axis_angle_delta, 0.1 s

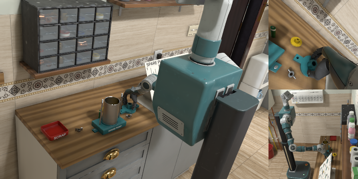R 597 -301 889, 1 -1 -100, 100 0 1, 46, tips 15 16 124, 24 77 125, 6 77 126, -10 40 62, -22 39 55. Base. Camera -349 691 1721, 60 -65 -47, -66 -73 15

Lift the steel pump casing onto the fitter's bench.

position: 0.0 0.0 0.4; gripper: 4.6; thumb: 0.0 -0.1 0.0; index: 0.0 0.0 0.0; middle: 0.0 0.1 0.0; ring: 0.0 0.0 0.2; little: 0.1 -0.1 0.3
base: 0.0 0.0 0.0
